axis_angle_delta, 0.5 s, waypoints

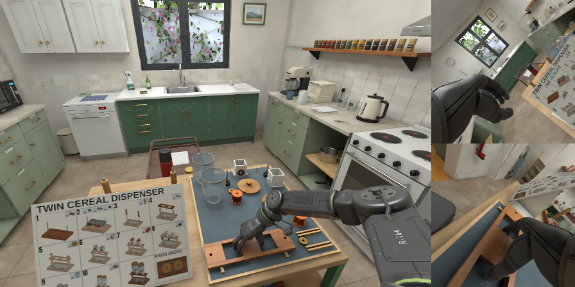R 476 -359 26, 0 0 -100, 24 97 0, 81, tips 13 -7 104, 20 86 105, 5 87 105, -8 34 55, -18 33 50. L 572 330 455, 36 -11 -93, -79 50 -36, 16, tips 13 -25 105, 20 -53 105, 5 -54 106, -8 -34 55, -18 -33 50. Base. Head -28 27. Camera 135 -43 671, 79 -41 -46, -47 -88 0

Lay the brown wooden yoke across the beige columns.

right position: 0.0 0.0 0.0; gripper: 6.1; thumb: 0.0 0.8 0.1; index: 0.0 -1.0 0.0; middle: 0.0 -1.0 0.0; ring: 0.0 0.0 0.0; little: 0.0 0.0 0.0
left position: 0.0 0.0 0.0; rotation: 0.81 -0.59 -0.05 0.1; gripper: 1.7; thumb: 0.0 0.0 0.0; index: 0.0 0.0 0.0; middle: 0.0 0.0 0.0; ring: 0.0 0.0 0.0; little: 0.0 0.0 0.0
base: 0.0 0.0 0.0
